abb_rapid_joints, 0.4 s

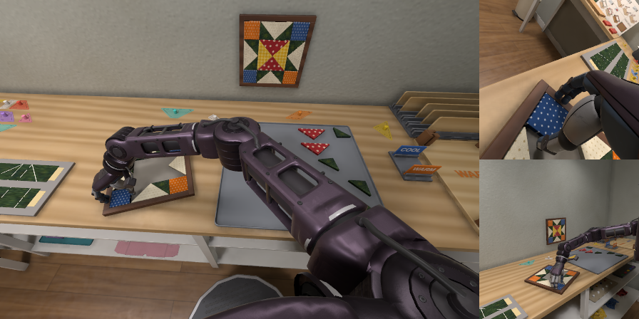R joints 78 -7 -95 62 96 -47 -26, 470 234 27, 0 0 -100, 2 100 0, 58, tips 12 4 105, 20 75 106, 5 74 105, -9 34 55, -18 33 50. Torso joints 622. Base. Head -17 52. Camera 124 -23 517, 59 -18 -78, -29 -96 0
MoveAbsJ [78.0,-7.0,-94.8,62.1,96.2,-46.9,-25.7], vmax, fine, tool0;
g_MoveTo 57.8;
Set_thumb [12.5,4.1,104.6];
Set_index [19.9,74.5,105.5];
Set_middle [5.1,74.4,105.2];
Set_ring [-8.6,33.7,55.5];
Set_little [-17.8,32.6,50.2];
Set_torso [622.5];
Set_base [0.0,0.0,0.0];
Set_head [-17.1,51.6];

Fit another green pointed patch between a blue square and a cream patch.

MoveAbsJ [81.3,-3.4,-94.0,69.1,93.9,-47.7,-18.0], vmax, fine, tool0;
g_MoveTo 47.8;
Set_thumb [12.5,9.5,104.7];
Set_index [19.9,68.8,105.5];
Set_middle [5.1,67.8,105.3];
Set_ring [-8.7,33.8,55.5];
Set_little [-18.2,32.6,49.6];
Set_torso [623.7];
Set_base [0.0,0.2,0.0];
